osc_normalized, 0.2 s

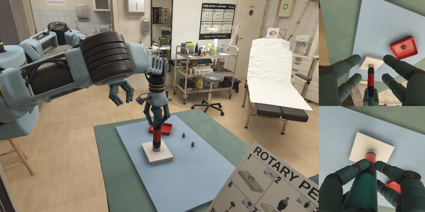R 529 -129 1022, 0 0 -100, -26 97 0, 6, tips 22 -11 129, 19 12 130, -19 9 129, -19 -9 129. L 469 101 1034, 13 -48 -87, 97 26 0, 36, tips 19 26 131, 19 -26 131, -19 -26 131, -19 26 131. Base. Camera 221 -753 1407, 41 81 -41, 89 -45 2

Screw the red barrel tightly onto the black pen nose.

[-0.003, 0.001, 0.002, 0.000, 0.000, 0.000, 0.32, -0.004, -0.040, 0.004, 0.000, 0.019, -0.001, 0.000, 0.022, 0.001, 0.000, -0.040, 0.005, -0.002, 0.002, 0.001, 0.000, 0.000, 0.000, 0.36, 0.000, 0.000, 0.000, 0.000, 0.000, 0.000, 0.000, 0.000, 0.000, 0.000, 0.000, 0.000, 0.000, 0.000, 0.000]
